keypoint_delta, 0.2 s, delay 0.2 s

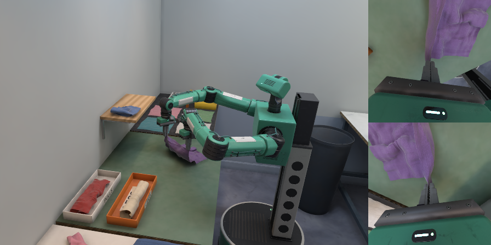R -83 838 1748, -1 100 -1, -81 -1 -58, 3. L 61 822 1548, -1 100 1, 81 0 58, 0. Base. Camera 1754, 2 39 92, 100 -5 0

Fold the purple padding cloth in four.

R519499513503500503496500497 L522500515505500504497500498 B500500500
